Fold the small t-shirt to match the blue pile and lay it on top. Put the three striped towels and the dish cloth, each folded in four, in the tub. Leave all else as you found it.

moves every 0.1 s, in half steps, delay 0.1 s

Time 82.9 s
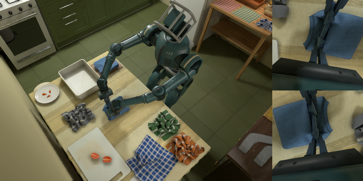C555 R445844462510596476416495446016e462775545 L457843437481596519583505556011e541776441

R497500497 L496500498
R497498497 L497498497
R497492497 L497492500
R497484500 L497484497
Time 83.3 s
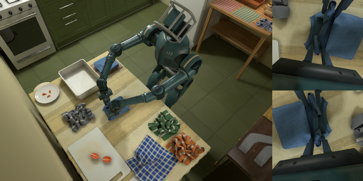C555 R444844461510596476416495446026e463775544 L457842437482596519583505556025e539776443

R496474501 L497474497
R495468504 L501468494
R496460508 L506460492
R496456514 L512456490
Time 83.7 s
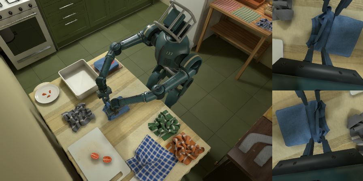C555 R443838462510596476416495446026e462773545 L457837436481597518583505556025e540774441

R492450525e483468530 L519450482e523466465
R491450536 L526450475
R489456546 L535456471
R493468548 L541468474
